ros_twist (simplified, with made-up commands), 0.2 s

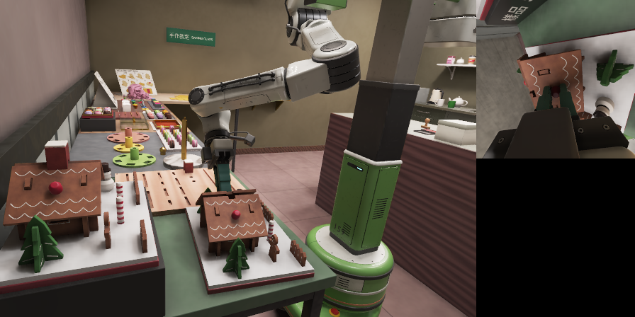R 685 262 100, 5 64 -77, -6 -76 -64, 18. Base. Camera 927 888 404, -38 -87 -31, -92 38 7

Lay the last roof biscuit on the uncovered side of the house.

twist: {linear: {x: 0.003, y: 0.011, z: -0.012}, angular: {x: 0.00, y: 0.00, z: 0.00}}
gripper: {position: 0.017}
cmd_vel: {linear: {x: 0.000, y: 0.000}, angular: {z: 0.00}}
